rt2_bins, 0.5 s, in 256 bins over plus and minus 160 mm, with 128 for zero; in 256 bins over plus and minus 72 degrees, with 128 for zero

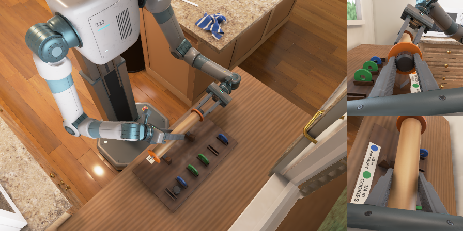R 491 -29 155, 35 68 -65, 88 0 47, 49. L 489 131 158, 0 -100 0, -98 0 19, 37. Base. Camera 839 -405 1248, -34 35 -87, 72 70 -1

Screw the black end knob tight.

0 128 128 128 128 128 128 177 128 128 128 128 53 128 194 128 128 128
